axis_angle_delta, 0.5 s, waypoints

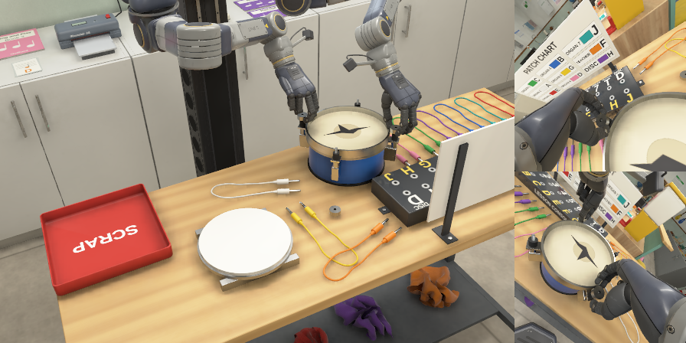R 348 61 135, 0 0 -100, 100 6 0, 31, tips 15 24 124, 24 70 126, 7 70 125, -10 40 66, -22 39 59. L 536 213 134, 0 0 -100, -100 -9 0, 19, tips 16 -30 124, 24 -64 125, 7 -65 125, -10 -42 56, -22 -42 51. Base. Camera 1361 -613 866, -71 37 -60, 50 86 -6

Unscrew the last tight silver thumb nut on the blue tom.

right position: 0.1 -0.1 -0.1; rotation: 0.00 0.00 -1.00 24.2; gripper: 3.1; thumb: 0.0 0.0 0.0; index: 0.0 0.0 0.0; middle: 0.0 0.1 0.1; ring: 0.0 0.0 -0.1; little: 0.0 0.0 -0.1
left position: 0.2 0.0 0.1; rotation: 0.01 -0.01 1.00 46.3; gripper: 0.4; thumb: 0.1 -1.4 -0.5; index: -0.1 0.6 -0.2; middle: -0.1 0.7 -0.3; ring: 0.0 0.0 0.1; little: 0.1 0.0 0.0
base: 0.0 0.0 0.0
